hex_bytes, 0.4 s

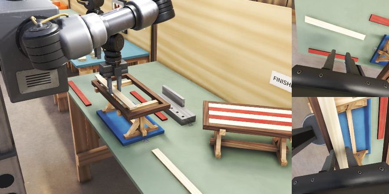R -128 530 1093, 1 100 -2, 87 0 49, 29. L -255 510 1472, -1 100 0, 50 0 -87, 28. Base. Camera 714, 0 46 89, 100 -1 0

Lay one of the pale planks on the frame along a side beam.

8147FC84B800800800FFC800800800800800800BEA800800800
